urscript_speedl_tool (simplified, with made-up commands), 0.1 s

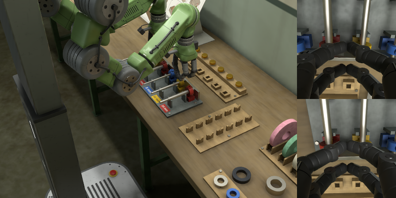R 96 899 1181, -1 100 0, -47 0 88, 0, tips 18 -6 146, 18 7 146, -18 7 146, -18 -6 146. L 4 899 1350, -1 100 0, -48 0 88, 0, tips 18 7 146, 18 -6 146, -18 -7 146, -18 6 146. Base. Camera 1001, -3 65 76, 100 4 0

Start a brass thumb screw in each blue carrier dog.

right: speedl(in_tool([0.011, 0.004, -0.005, 0.00, -0.02, 0.00]), a=5)
right: rq_move(255)
right: set_thumb([0.000, 0.000, 0.000])
right: set_index([0.000, 0.000, 0.000])
right: set_middle([0.000, 0.000, 0.000])
right: set_ring([0.000, 0.000, 0.000])
left: speedl(in_tool([0.011, 0.004, -0.004, 0.00, -0.02, 0.00]), a=5)
left: rq_move(254)
left: set_thumb([0.000, 0.000, 0.000])
left: set_index([0.000, 0.000, 0.000])
left: set_middle([0.000, 0.000, 0.000])
left: set_ring([0.000, 0.000, 0.000])
set_base([0.000, 0.000, 0.00])
